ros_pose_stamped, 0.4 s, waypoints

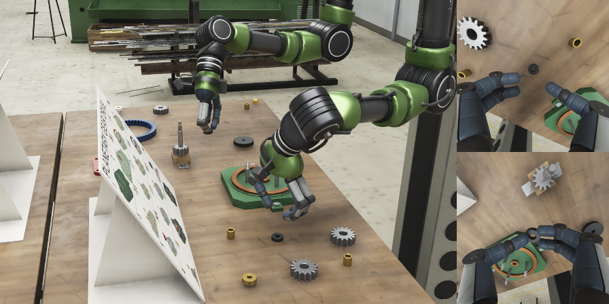R 505 10 103, 1 -1 -100, -29 -96 1, 12, tips 0 -15 128, 12 14 130, -12 15 130. L 384 350 63, 0 -1 -100, 66 -75 0, 36, tips 0 27 130, 12 -26 130, -12 -26 130. Base. Camera 566 1309 622, -8 -91 -41, -100 8 0
right_pose: {position: {x: 0.5054, y: 0.0101, z: 0.1033}, orientation: {x: 0.989, y: -0.148, z: 0.003, w: 0.004}}
right_gripper: {position: 0.0120}
right_thumb: {thumb_x: 0.0000, thumb_y: -0.0146, thumb_z: 0.1285}
right_index: {index_x: 0.0115, index_y: 0.0141, index_z: 0.1302}
right_middle: {middle_x: -0.0115, middle_y: 0.0148, middle_z: 0.1304}
left_pose: {position: {x: 0.3837, y: 0.3503, z: 0.0625}, orientation: {x: 0.935, y: 0.355, z: -0.001, w: 0.002}}
left_gripper: {position: 0.0358}
left_thumb: {thumb_x: 0.0000, thumb_y: 0.0271, thumb_z: 0.1300}
left_index: {index_x: 0.0115, index_y: -0.0259, index_z: 0.1301}
left_middle: {middle_x: -0.0115, middle_y: -0.0257, middle_z: 0.1301}
base: {forward: 0.0000, left: 0.0000, turn_left: 0.000}

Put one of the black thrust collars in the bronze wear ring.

right_pose: {position: {x: 0.4199, y: 0.1335, z: 0.0847}, orientation: {x: 0.997, y: -0.074, z: 0.000, w: -0.001}}
right_gripper: {position: 0.0000}
right_thumb: {thumb_x: 0.0000, thumb_y: -0.0086, thumb_z: 0.1245}
right_index: {index_x: 0.0115, index_y: 0.0102, index_z: 0.1279}
right_middle: {middle_x: -0.0115, middle_y: 0.0108, middle_z: 0.1281}
left_pose: {position: {x: 0.3838, y: 0.3507, z: 0.0623}, orientation: {x: 0.935, y: 0.355, z: 0.000, w: 0.003}}
left_gripper: {position: 0.0354}
left_thumb: {thumb_x: 0.0000, thumb_y: 0.0268, thumb_z: 0.1299}
left_index: {index_x: 0.0115, index_y: -0.0260, index_z: 0.1300}
left_middle: {middle_x: -0.0115, middle_y: -0.0258, middle_z: 0.1301}
base: {forward: -0.0001, left: -0.0002, turn_left: 0.000}
